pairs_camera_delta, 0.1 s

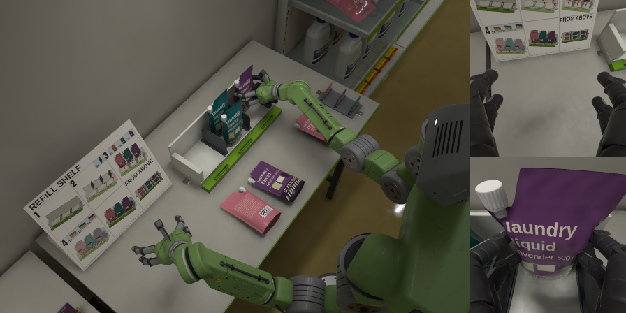R 41 -255 1696, -72 -13 68, 56 -68 46, 78, tips 18 -48 146, 18 46 147, -18 46 147, -18 -44 147. L -204 227 1215, -45 -5 89, 77 -53 36, 124, tips 19 70 147, 18 -70 146, -18 -70 147, -18 70 146. Base. Camera 2195, 0 -56 -83

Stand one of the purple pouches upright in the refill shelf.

R: position x=+0 y=+2 z=+1 rotation rx=-0.1 ry=+0.0 rz=+0.0 grip=-16 thumb thumb_x=+0 thumb_y=+4 thumb_z=+0 index index_x=+0 index_y=-4 index_z=+0 middle middle_x=+0 middle_y=-2 middle_z=+0 ring ring_x=+0 ring_y=+2 ring_z=+0 | L: position x=+0 y=+0 z=+0 grip=+1 thumb thumb_x=+0 thumb_y=+0 thumb_z=+0 | base forward=+0 left=+0 turn_left=+0.0
